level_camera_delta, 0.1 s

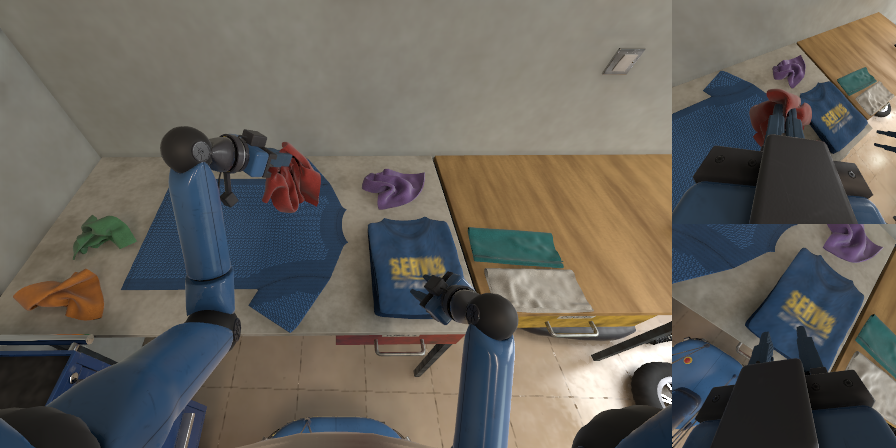R 207 650 322, -21 76 61, 69 -32 65, 36. L -117 433 527, 54 57 62, 76 0 -65, 6. Base. Head 0 52. Camera 1650, 0 78 62, 100 0 0

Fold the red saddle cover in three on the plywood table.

R501500500500500500500 L501500500500500500497 B500467499 E499500
